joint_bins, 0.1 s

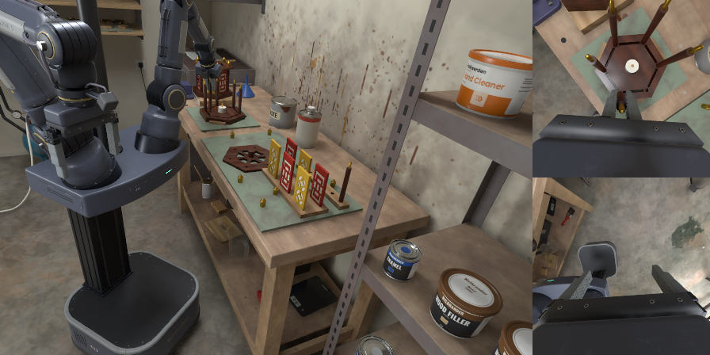R joints 9 -7 4 102 -20 84 -4, 329 -330 1187, 0 0 -100, 0 -100 0, 110. L joints 75 -6 -27 114 3 32 -3, -25 600 1054, -7 34 -94, 98 21 0, 15. Torso joints 577. Base. Camera 897 -730 1546, -35 79 -51, 89 45 10

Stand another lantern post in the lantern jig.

128 128 128 128 128 128 128 255 127 130 125 128 136 128 121 0 128 128 128 128
